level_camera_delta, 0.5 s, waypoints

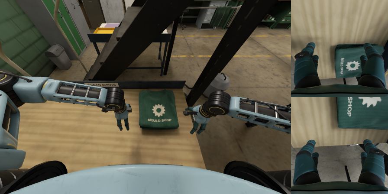R 265 521 211, 0 99 11, -1 -11 99, 112, tips 19 -66 131, 19 66 131, -19 66 131, -19 -66 131. L -116 526 233, 0 99 11, -1 -11 99, 112, tips 18 66 131, 19 -66 131, -19 -66 131, -19 66 131. Base. Head 0 54. Camera 751, 0 81 58, 100 0 0

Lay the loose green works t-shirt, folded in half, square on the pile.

R532478514495500500500t500500500i500500500m500500500r500500500 L442485519495500501500t500500500i500501500m500501500r500499500 B500500500 E499500
